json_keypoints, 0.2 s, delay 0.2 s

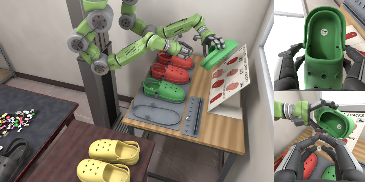R 486 28 309, 72 56 -42, 54 -82 -16, 0, tips 19 -6 146, 18 6 146, -18 12 147, -18 -14 147. L 635 70 305, 60 -71 -37, -26 27 -93, 110, tips 18 74 142, 18 -51 149, -18 -42 148, -18 65 143. Base. Camera 571 -1011 898, -28 70 -66, 94 34 -3
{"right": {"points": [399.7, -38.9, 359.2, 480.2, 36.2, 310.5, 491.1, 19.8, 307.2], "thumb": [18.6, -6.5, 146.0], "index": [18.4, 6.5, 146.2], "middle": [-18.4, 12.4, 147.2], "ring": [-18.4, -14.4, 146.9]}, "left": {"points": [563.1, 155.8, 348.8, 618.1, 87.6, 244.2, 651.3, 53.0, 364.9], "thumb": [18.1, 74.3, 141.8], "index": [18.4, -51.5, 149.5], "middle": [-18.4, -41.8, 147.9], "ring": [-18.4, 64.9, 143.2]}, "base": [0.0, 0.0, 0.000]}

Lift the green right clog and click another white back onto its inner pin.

{"right": {"points": [419.8, -23.0, 349.7, 518.2, 36.5, 313.7, 524.0, 18.9, 306.0], "thumb": [18.6, -4.1, 144.5], "index": [18.4, 2.5, 144.6], "middle": [-18.4, 5.2, 144.8], "ring": [-18.4, -7.2, 144.6]}, "left": {"points": [563.0, 155.8, 349.1, 620.1, 85.6, 251.6, 649.3, 55.1, 358.0], "thumb": [18.1, 14.3, 141.8], "index": [20.4, 21.5, 123.5], "middle": [-16.4, 21.1, 117.9], "ring": [-16.4, -13.1, 123.1]}, "base": [-0.1, 0.0, 0.000]}
